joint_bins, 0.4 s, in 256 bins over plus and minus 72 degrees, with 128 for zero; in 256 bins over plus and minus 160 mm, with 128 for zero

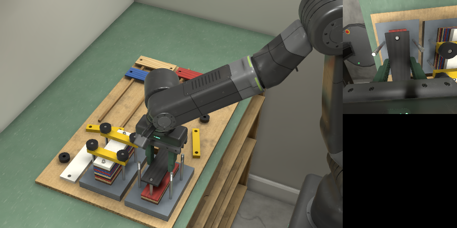R joints -27 28 90 0 62 -63, 494 152 110, 0 0 -100, 100 1 0, 44. Torso joints 412. Base. Camera 153 911 1008, 29 -69 -66, -91 -41 3

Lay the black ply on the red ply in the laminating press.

128 134 132 128 117 128 129 128 128 128 128
